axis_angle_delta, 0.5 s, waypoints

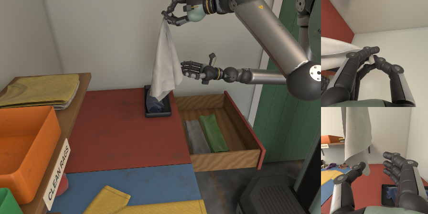R 623 -200 1057, 97 11 20, 11 -99 0, 42, tips 0 -31 145, 23 29 147, 0 29 147, -23 29 147. L 708 -119 1328, 81 -54 -24, 9 -30 95, 0, tips 0 0 140, 23 2 142, 0 -15 149, -23 1 143. Base. Camera 814 790 1511, -6 -84 -54, -100 9 -3

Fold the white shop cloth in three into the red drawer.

right position: 1.1 3.5 -2.8; rotation: 0.11 -0.99 0.04 11.1; gripper: 3.7; thumb: 0.0 0.2 0.0; index: 0.0 -0.2 0.0; middle: 0.0 -0.2 0.0; ring: 0.0 -0.2 0.0
left position: -0.2 -1.0 2.2; thumb: 0.0 -0.8 -0.5; index: 0.0 0.0 0.0; middle: 0.0 1.7 -0.6; ring: 0.0 0.0 0.0
base: 0.0 0.0 0.0
